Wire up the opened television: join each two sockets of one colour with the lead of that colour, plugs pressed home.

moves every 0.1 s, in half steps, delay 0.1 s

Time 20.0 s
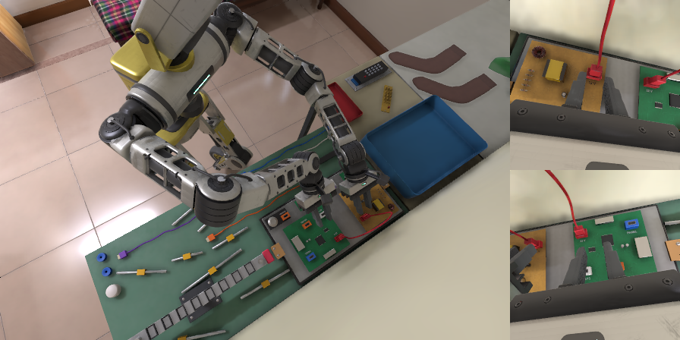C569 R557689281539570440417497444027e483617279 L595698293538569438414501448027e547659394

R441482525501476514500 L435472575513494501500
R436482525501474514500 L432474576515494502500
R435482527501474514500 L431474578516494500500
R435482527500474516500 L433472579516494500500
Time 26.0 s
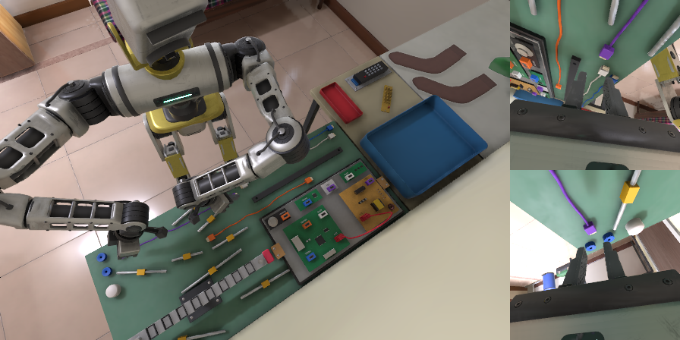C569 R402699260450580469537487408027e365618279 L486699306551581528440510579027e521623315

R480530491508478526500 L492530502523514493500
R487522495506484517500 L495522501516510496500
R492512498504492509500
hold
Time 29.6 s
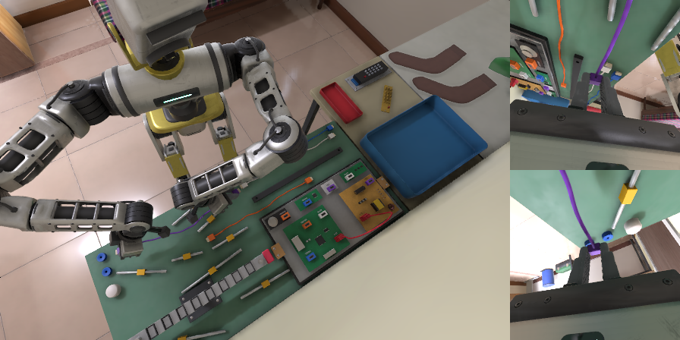C569 R405693261451582470531485406018e366622278 L488694305551582525441512580018e519622315

R550426522485534459500 L521424496460474516500
R551440523487534460500e488474512 L524436495461472514500
R551452523487534460500 L525446494460472513500
R553464524484534460500 L525460494459474515500
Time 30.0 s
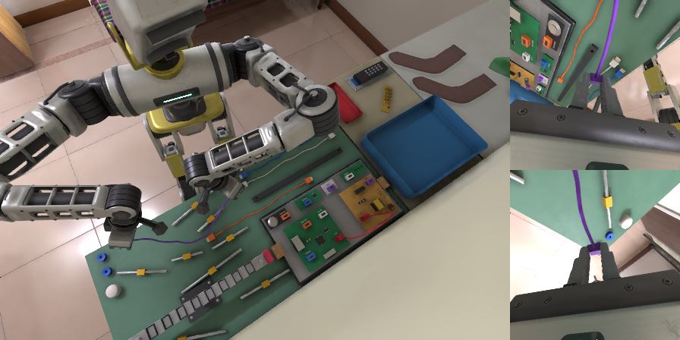C569 R416678266470591471500470405018e361616281 L492678305538592507425526560018e534608325

R555474525485536459500 L524472495460474516500
R557484525485536459500 L525484496460472516500
R557492525487534460500 L526492495461472514500
R558500527487534460500 L526500495460474513500
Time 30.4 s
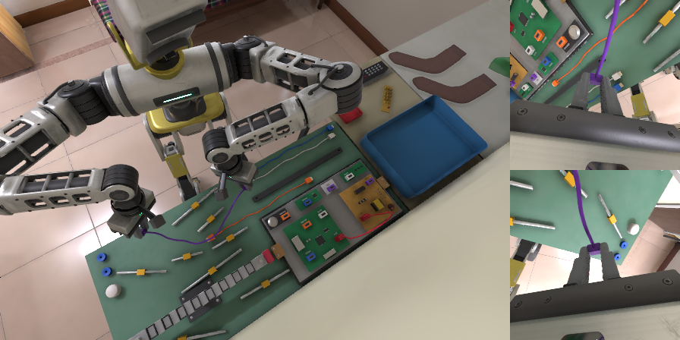C569 R428673272490593466466464413018e362614282 L498673304528595485412531535018e546603336

R559504526485534459500 L525504494459474515500
R556506524486532461500e531498486 L524506495461476514500e536508542
R550506522486530464500 L523506497467478513500
R538504518488524472500 L518502497476482509500
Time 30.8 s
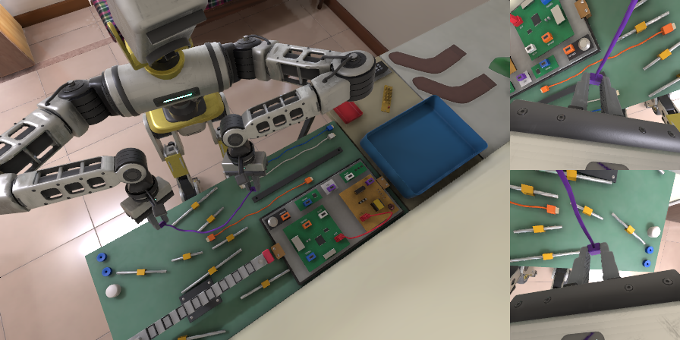C569 R440674277507590456437470428018e367615279 L503674302523590463404528509018e555605346

R527502514493516480500 L511502497483488506500
R515500506497508489500 L505502499491494504500
hold
hold
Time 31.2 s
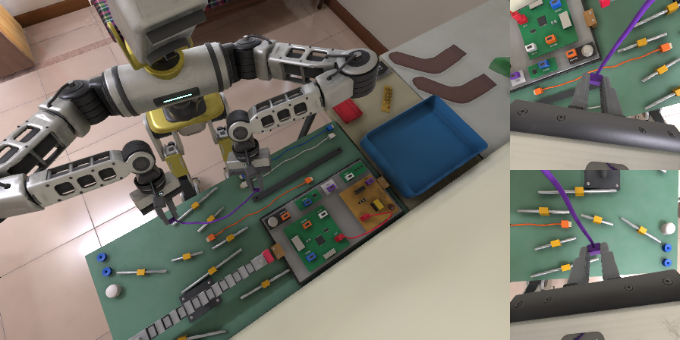C569 R445674280514586451427476436018e372615277 L505674302522587455403524499018e559607349

hold
B500500503
B500500511
B500500522
B500500534
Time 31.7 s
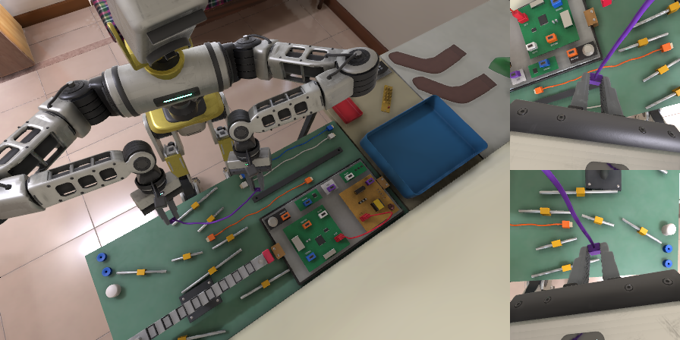C569 R446674279514586452428476435018e373615276 L506674303523587455403524498018e559607351

L502500501 B500500545
R503500499 B500500555
L502500501 B500500563
B500500570
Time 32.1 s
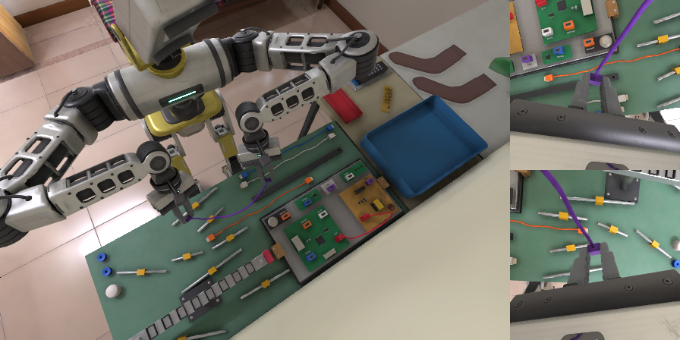C569 R458674281520586454436476427018e387615268 L515674312528587459404524486018e561607366

B500500575
B500500578
B500500579
B501500579
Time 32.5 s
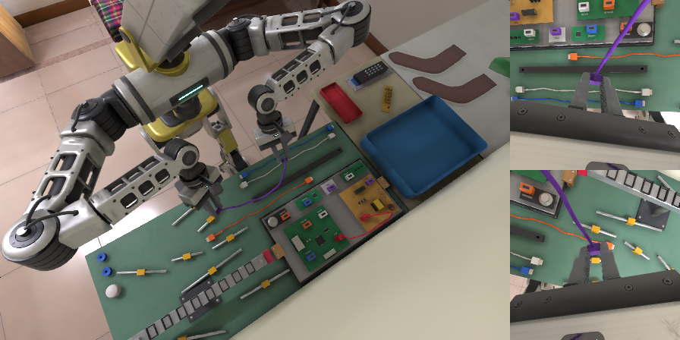C569 R479674286529586459454476415018e412615259 L528674329536587466409524465018e561607392

B501500577
B500500573
B500500568
B500500560
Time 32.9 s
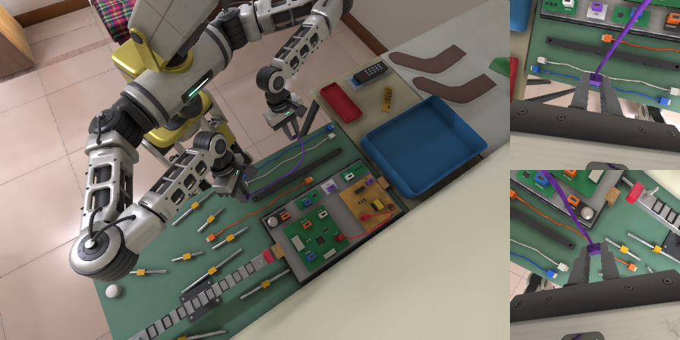C569 R499674297538586467474476406018e440615255 L537674349543587475420524446018e555607419

B500500551
B500500541
B500500531
R498500499 B500500519
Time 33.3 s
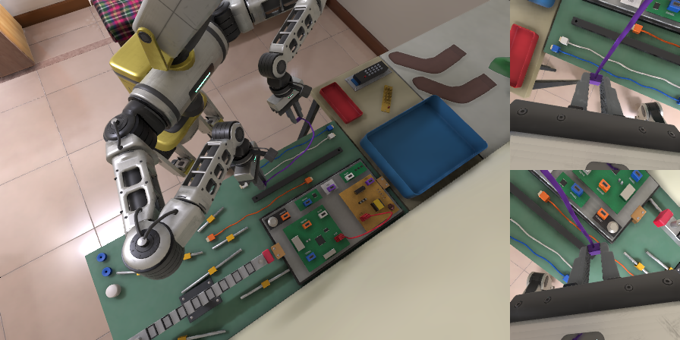C569 R510674307543586473489475404018e459615256 L540674365546587482429524434018e547607436

L499500497
hold
hold
hold
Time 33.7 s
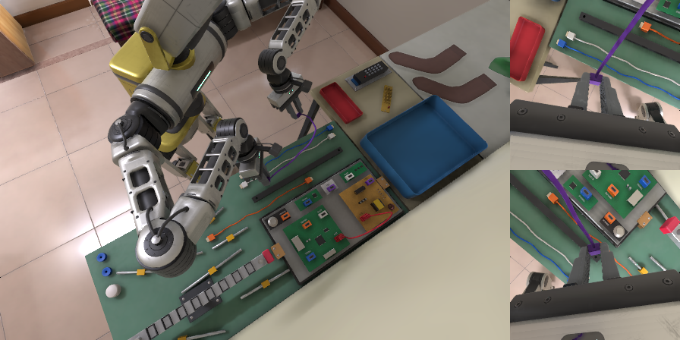C569 R513674309544586475493476403018e463615257 L540674368547587483431524431018e545607439

R502500501 L503500499
R512500503500508496500 L518500490496502500500
R527502505501516491500 L537502477491506499500
R546504509500526488500 L560504461487510499500
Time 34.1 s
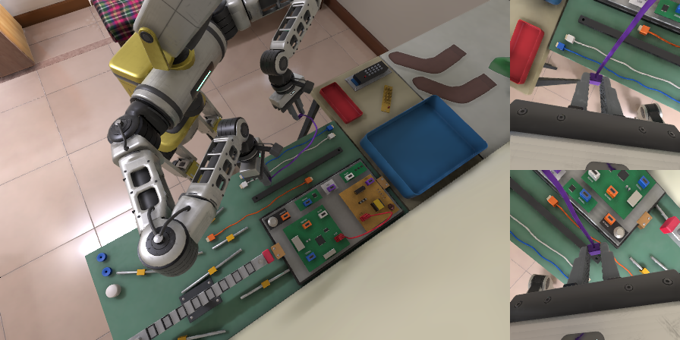C569 R514674309545585473488476404018e464615257 L542674366547586481431523432018e545607439

R560504512500534484500 L576504450482512499500
R572504515502540480500 L589504443479514499500e503526518
R581504516502542478500 L593504441478514498500e504522509
R588506517501542479500 L595506438480514498500
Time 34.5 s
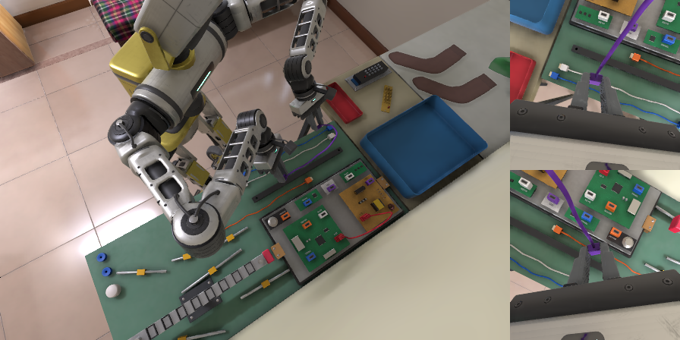C569 R528675312546580462461480410018e476617265 L559675356545583467425515436018e546613443

R591508519501540479500 L595506438480512498500
R592510517501536479500 L595506438482512499500
R592510517501534482500 L595506438485510498500e512520463
R592510517500532484500 L595508438485510498500e513520450
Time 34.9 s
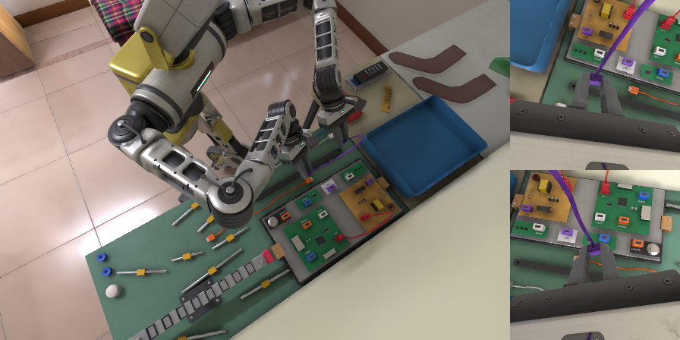C569 R547677316544574449435488425018e490621279 L579677343542577453420508441018e548618440

R591516519500530484500 L594512439485510498500e513526447
R581534516500528484500 L590522442485510498500
R565554513501524487500 L581538446487508499500
R540568507501516491500 L557562459488506500500
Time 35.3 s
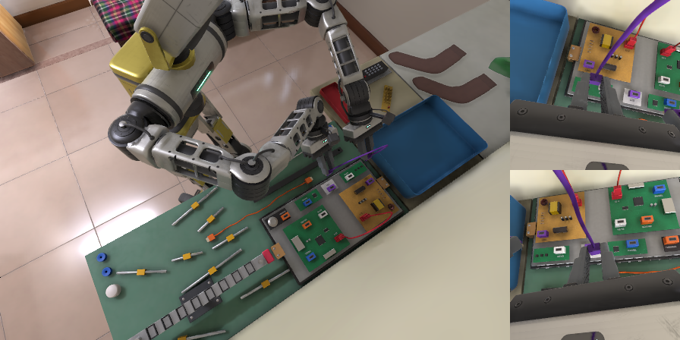C569 R565683319539570440419496442018e500627295 L599681331539572442416503446018e551624429

R519572504501510494500 L529578478491504499500
R507560500500506496500 L511572490494502499500
R503542499 L504552493497502498500
R500522500 L501528498
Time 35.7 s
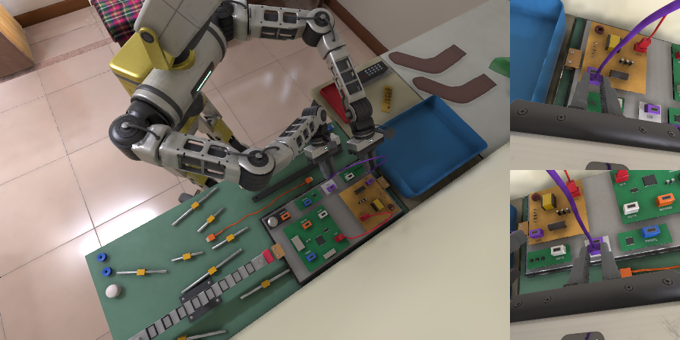C569 R569696320538568437414500448018e502637303 L605695326538568438414500448018e551636422

R499508502500500500500
hold
hold
R507500488 L507500488
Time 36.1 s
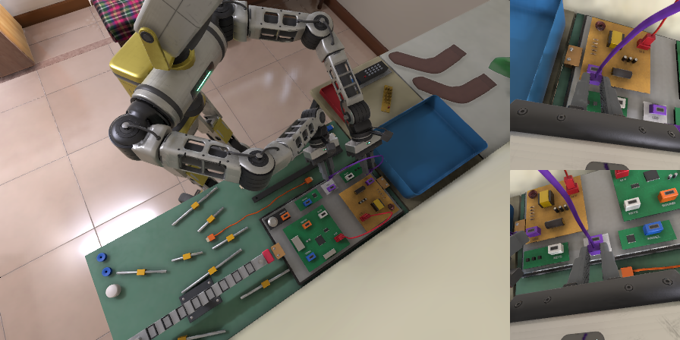C569 R569698320538568437414500449018e502638304 L605698326538568437414500449018e551638421

R513502478 L513500478
R516504470 L515504471
R515506471 L515504471499500502500
R511508481 L511508481
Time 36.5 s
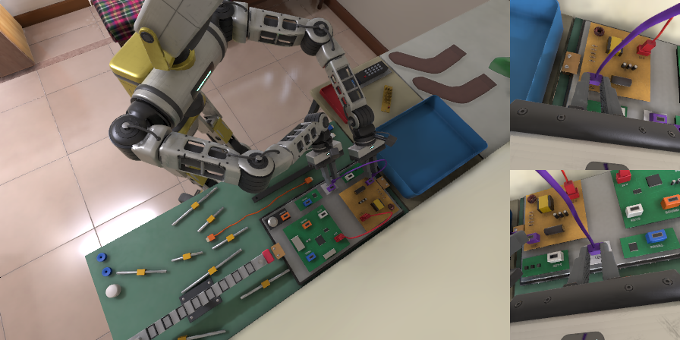C569 R571698316538568437414500449018e502638302 L607698322538568437414500449018e551640416

R505510491 L504512493500500500500
R500512500502500501500 L503514499
R498514499502502501500 L502516504503500499500
R497514498 L502518504504498500500
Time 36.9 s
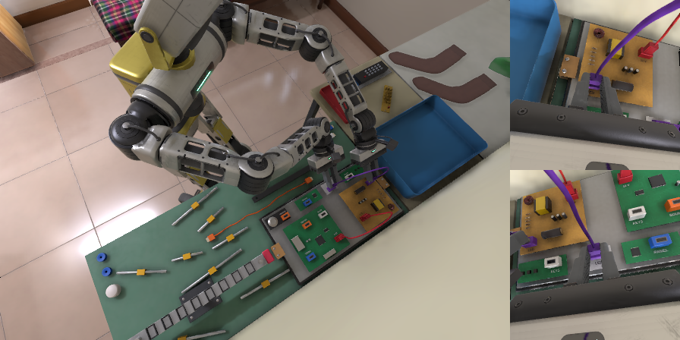C569 R572700314537568437414500449018e502640302 L608700320537568437414500449018e550642413

R497516498502502504500 L503520506
R497518498 L501524505505500503500
R498520499504500505500 L500526504
R500522500503498502500 L496528500504500505500
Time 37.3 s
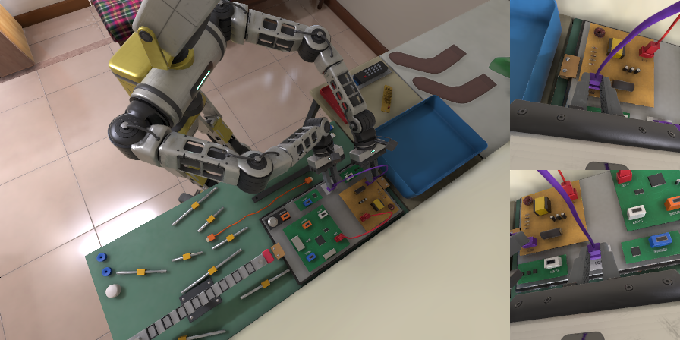C569 R572701314537568437414500449018e502640302 L609701320538568437414500449018e550643412

R501522503 L490524497503502506500
R499522502505498503500 L490528497
R498522499 L491530499506502506500
R497526498506500506500 L493536500507500504500
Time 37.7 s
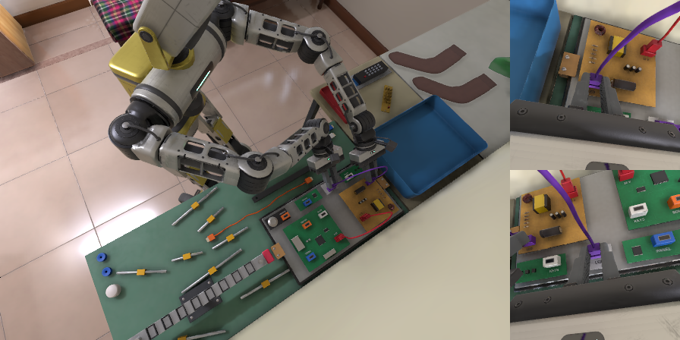C569 R573702314538568438414501448018e502641302 L608702320537569437414499449018e550644412

R497530498505502508500 L494542503509500505500
R497532498 L495546504
hold
R497522498504500505500 L496530502506502506500
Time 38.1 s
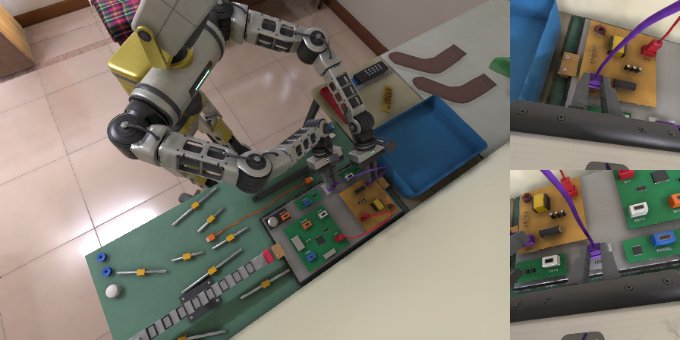C569 R573702314538568437414501448018e502642302 L608702320538568437414500448018e550644411

R498510499502502504500 L497514501503500502500
R498502499501502503500 L500504500500500500500
R500498500 L500498500
L500496500
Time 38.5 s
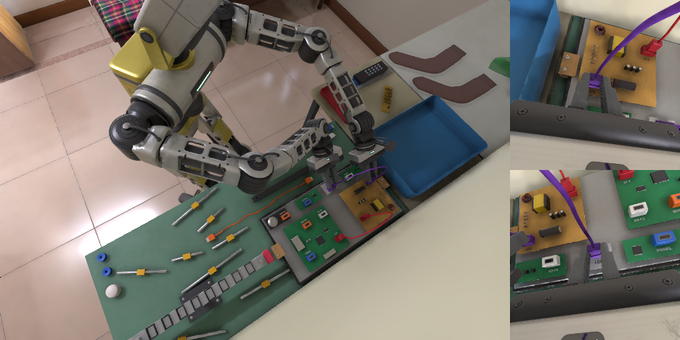C569 R573702314538568437414500449018e502641302 L608702320537568437414500449018e550644412

R500498500500500500500
hold
L500496500498500499500
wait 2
R499498502500500500510 L500496500500500500510
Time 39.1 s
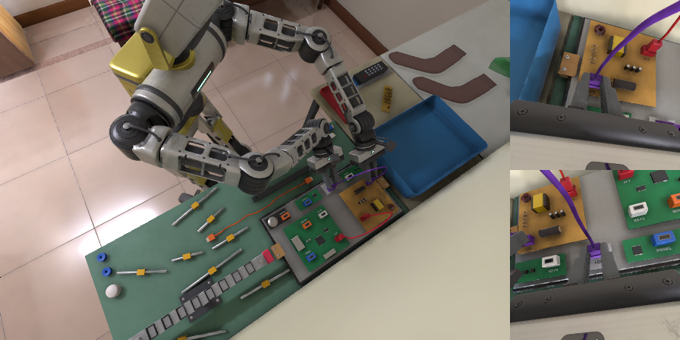C569 R573702314537568437414500449018e502641302 L608702320537568437414500449018e550643412

R499498502500500500506 L500496500500500500506
hold
hold
hold
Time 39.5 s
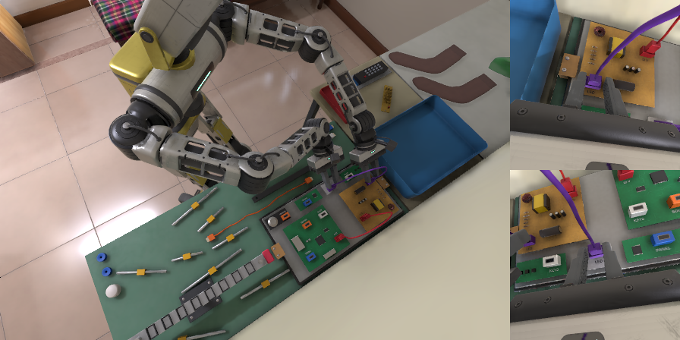C569 R573702314537568437414500449024e502641302 L609701320537568437414500449028e550643412

hold
hold
hold
R499498502 L499500502
R490490513 L491490516
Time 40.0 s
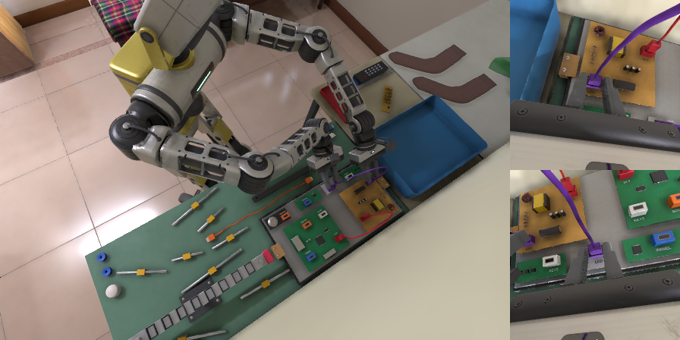C569 R573702314537568437414500449024e502641302 L608701320537568437414500449024e550643412

R478480526501498503500e502480501 L482480531503502499500e510468538
R456474527504490514500 L473474547514512496500e509454545
R435472520507480527500 L468474553527522493500e506452541
R420478509510474538500 L468476553538528490500e503458534
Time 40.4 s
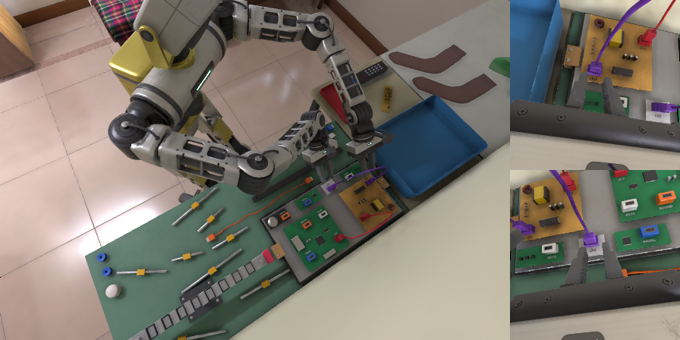C569 R566698319536572440417495445024e502637301 L604697327535572440411505454024e551637419

R415482503511470544500 L468484553546532490500
R415482499513468545500 L472482551546532490500
R413484498512466547500 L471484550546532490500
R413484498512466547500 L471484550546532490500
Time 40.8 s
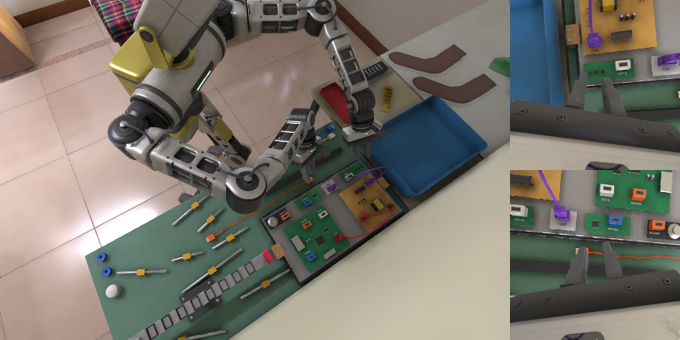C569 R548694320524585454436478427024e497631288 L598693338530585457405523479024e551629424

R415486499512468547500 L472486551546534490500
R418488498512468547500 L474488548544534489500
R418492498512466547500 L474494545544532489500
R422496498512466547500e483494478 L475498543547532488500e493466484
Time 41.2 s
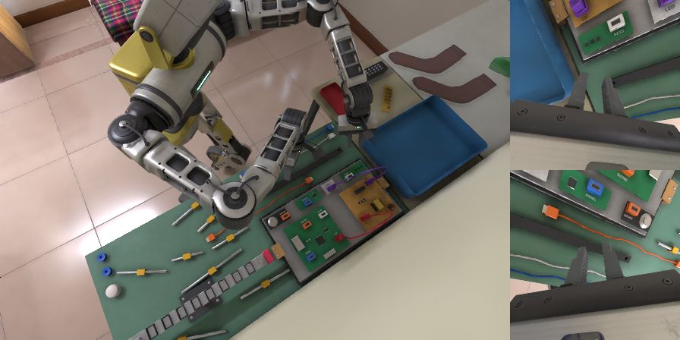C569 R530691319504593464465468412024e491628279 L592690349530593480406533512024e551621425

R427502498512468547500e488484486 L476500544547532488500e493468480
R431506499510468546500e492490490 L478506541544532489500
R436512499511468544500e498494499 L478512538544532489500
R440520499512468547500e502498504 L480520534546532490500
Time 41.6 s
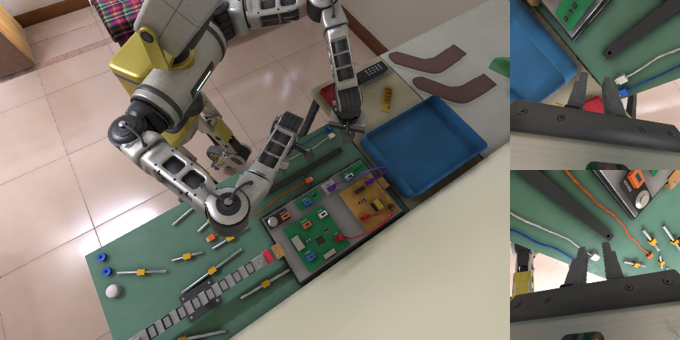C569 R515691319480593470499469405024e488626275 L587691358536593503416531544024e549615422

R445526498512468547500e506510506 L482526531546532490500
R452534499511468544500e512514514 L485534529544532489500
R454538499511468544500e517518519 L485538526544532489500e502524469
R459538499511470541500e519522523 L486540524541530489500e505540473
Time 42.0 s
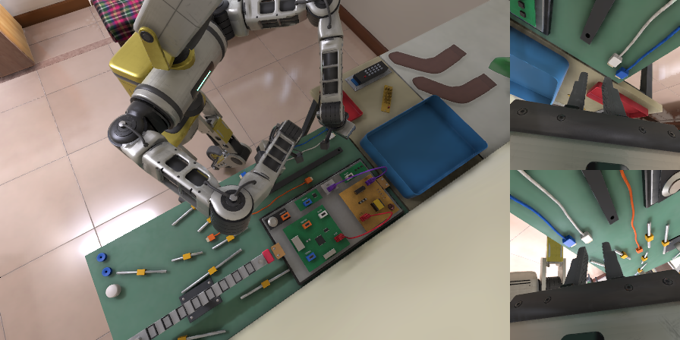C569 R503697318457585470530482406024e490627277 L583697364547585523432518571024e549614415

R463536499510472538500e519516527 L488538521538528490500e505546475
R471528502508478530500e516514524 L491528516530522492500e502532480
R481520500507484520500 L493520512520514493500e502524489
R489510498503492511500 L496510507511508497500e501516494
